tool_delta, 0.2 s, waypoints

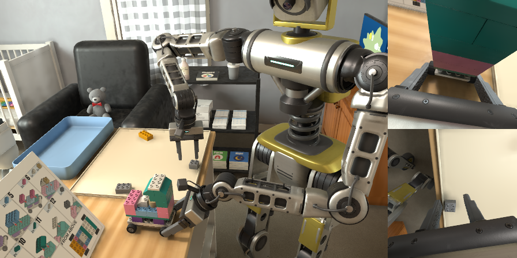R -55 596 930, 0 100 -1, -100 0 -3, 45. L -106 664 694, -75 64 13, 18 0 98, 89. Base. Camera 686, -3 47 88, 100 6 0

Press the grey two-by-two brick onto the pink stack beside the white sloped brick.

R466488522500499524500 L499499502500500500481 B500500500
